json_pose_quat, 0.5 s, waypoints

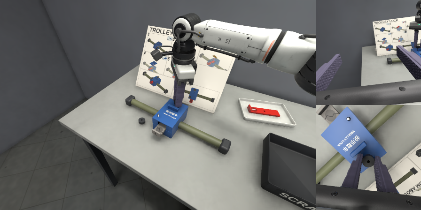R 564 -99 887, 0 0 -100, 100 6 0, 27. L 426 414 1056, 81 -58 -7, -58 -81 3, 128. Base. Camera 153 -4 1252, 73 -3 -68, -5 -100 0
{"right": {"position": [0.564, -0.099, 0.887], "rotation": [0.000, -0.687, -0.727, 0.000], "gripper": 0.027}, "left": {"position": [0.426, 0.414, 1.056], "rotation": [0.218, 0.699, -0.214, 0.646], "gripper": 0.128}, "base": [0.000, 0.000, 0.000]}

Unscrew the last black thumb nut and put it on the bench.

{"right": {"rotation": [0.000, -0.168, -0.986, 0.000], "gripper": 0.021}, "left": {"position": [0.426, 0.414, 1.057]}}
